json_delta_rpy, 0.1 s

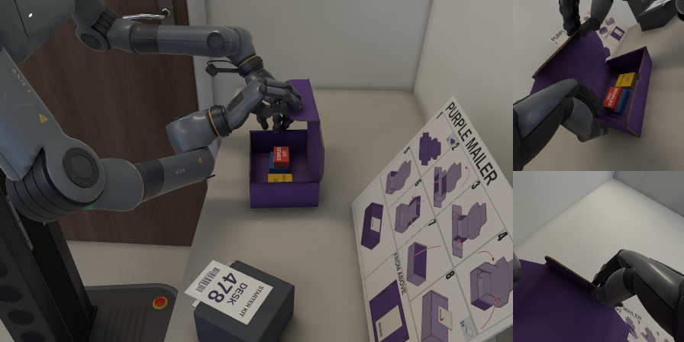R 539 29 988, 94 11 -31, 31 3 95, 0, tips 16 38 123, 24 52 124, 6 52 124, -13 51 122. L 504 164 858, 11 -9 -99, -68 72 -14, 25, tips 17 -26 123, 25 -67 125, 6 -67 124, -14 -68 121. Base. Camera 445 -754 1394, 2 81 -59, 100 -4 -2

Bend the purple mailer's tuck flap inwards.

{"right": {"position": {"x": 4.7, "y": 0.4, "z": -5.0}, "rotation": {"roll": 0.2, "pitch": -1.6, "yaw": 0.4}}, "left": {"grip": 0.34}}
